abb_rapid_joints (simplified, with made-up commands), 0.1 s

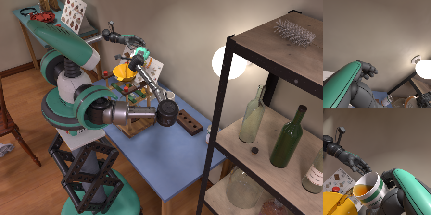R joints 84 40 -72 127 38 -52 67, 440 87 1202, 33 50 -80, 68 46 57, 56, tips 16 10 124, 21 80 125, 4 82 126, -13 82 122, -28 78 110. L joints 32 70 -22 99 136 -42 22, 525 235 1192, 0 -98 -21, -100 0 0, 84, tips 15 3 125, 21 -97 126, 4 -96 126, -12 -97 122, -28 -96 107. Torso joints 325. Base. Camera -311 -1083 2045, 46 59 -66, 79 -61 1
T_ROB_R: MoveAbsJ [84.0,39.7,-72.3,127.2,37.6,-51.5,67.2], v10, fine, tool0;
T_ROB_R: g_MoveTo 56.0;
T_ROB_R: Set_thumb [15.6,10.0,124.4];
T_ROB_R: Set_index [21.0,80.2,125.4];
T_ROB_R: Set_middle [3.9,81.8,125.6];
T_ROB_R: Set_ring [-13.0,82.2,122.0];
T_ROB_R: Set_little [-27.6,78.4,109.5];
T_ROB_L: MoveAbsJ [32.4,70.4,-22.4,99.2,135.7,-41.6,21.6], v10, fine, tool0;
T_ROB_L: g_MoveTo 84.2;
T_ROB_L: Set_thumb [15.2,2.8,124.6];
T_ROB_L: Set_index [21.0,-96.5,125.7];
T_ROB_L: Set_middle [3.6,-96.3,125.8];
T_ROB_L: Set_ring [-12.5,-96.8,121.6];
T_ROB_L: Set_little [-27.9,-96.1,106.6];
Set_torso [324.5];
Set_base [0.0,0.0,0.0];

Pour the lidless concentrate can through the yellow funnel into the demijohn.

T_ROB_R: MoveAbsJ [84.3,39.6,-72.6,127.7,36.4,-52.2,66.6], v20, fine, tool0;
T_ROB_R: g_MoveTo 41.1;
T_ROB_R: Set_thumb [17.0,40.7,118.4];
T_ROB_R: Set_index [20.7,64.1,123.2];
T_ROB_R: Set_middle [4.2,70.2,123.3];
T_ROB_R: Set_ring [-12.6,79.7,121.6];
T_ROB_R: Set_little [-27.7,78.9,109.4];
T_ROB_L: MoveAbsJ [32.4,70.5,-22.3,99.3,135.8,-41.5,21.5], v10, fine, tool0;
T_ROB_L: g_MoveTo 84.6;
T_ROB_L: Set_thumb [15.7,3.2,124.5];
T_ROB_L: Set_index [21.1,-97.1,125.8];
T_ROB_L: Set_middle [4.4,-97.0,125.7];
T_ROB_L: Set_ring [-12.9,-96.5,121.6];
T_ROB_L: Set_little [-28.1,-97.2,106.4];
